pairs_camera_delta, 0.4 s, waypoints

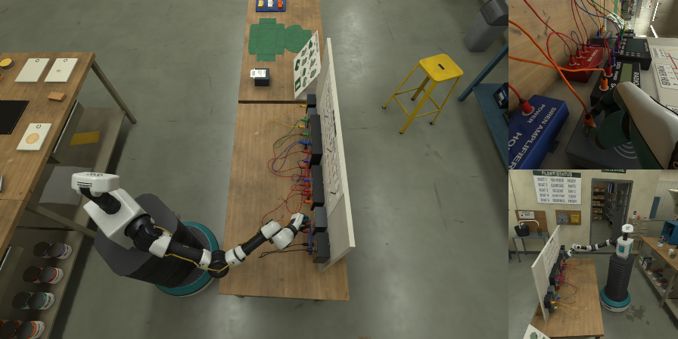R 267 275 1379, 80 26 54, -4 -88 47, 3, tips 16 34 124, 16 59 125, 7 45 63, -10 43 56, -22 42 51. Base. Camera 1562, -5 -47 -88

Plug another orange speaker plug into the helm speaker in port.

position x=+4 y=-1 z=-1 rotation rx=-0.2 ry=+0.7 rz=+2.2 grip=-3 thumb thumb_x=+0 thumb_y=+18 thumb_z=-6 index index_x=+3 index_y=-18 index_z=-8 middle middle_x=+0 middle_y=+1 middle_z=-1 ring ring_x=-1 ring_y=+1 ring_z=-2 little little_x=+0 little_y=+0 little_z=-1 | base forward=+0 left=+0 turn_left=+0.0
